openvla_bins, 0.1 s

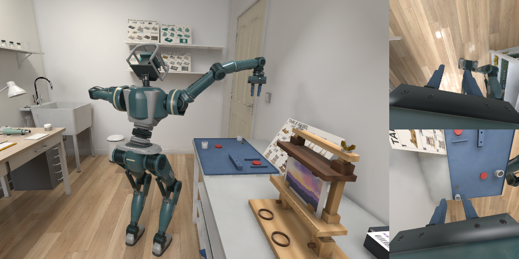R 412 -238 1315, -4 96 28, -97 3 -23, 36. L -535 -150 1726, -3 96 27, 94 12 -32, 46. Base. Camera 514, 3 -96 -28

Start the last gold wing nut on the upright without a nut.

126 140 137 128 136 130 88 128 128 128 128 128 128 106 128 128 128
